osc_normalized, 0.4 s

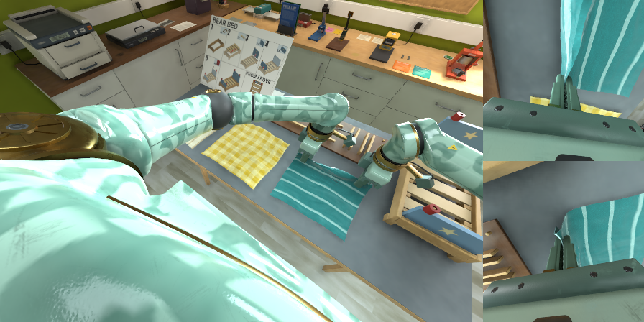R 518 -107 58, 1 0 -100, -100 2 -1, 3. L 504 73 52, -1 0 -100, -100 0 1, 2. Base. Head 37 56. Camera 97 43 544, 44 34 -83, 60 -80 0

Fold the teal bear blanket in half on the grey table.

[-0.144, 0.002, 0.120, 0.000, 0.000, 0.000, 0.94, -0.117, 0.002, 0.114, 0.000, 0.000, 0.000, 0.94, 0.000, 0.000, 0.000, 0.000, 0.000]
